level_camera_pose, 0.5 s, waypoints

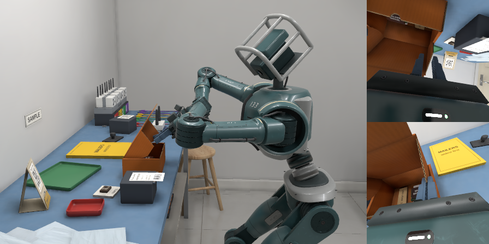R -119 473 1658, -92 37 9, 11 3 99, 2. L -100 429 1478, -79 61 3, -3 0 -100, 22. Base. Camera 590, 0 24 97, 100 1 0
R470618665408537509511503599002 L475607620421561503497500400022 B500500500

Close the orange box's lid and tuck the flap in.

R470618665407537509511503599003 L476598614428569510471482406037
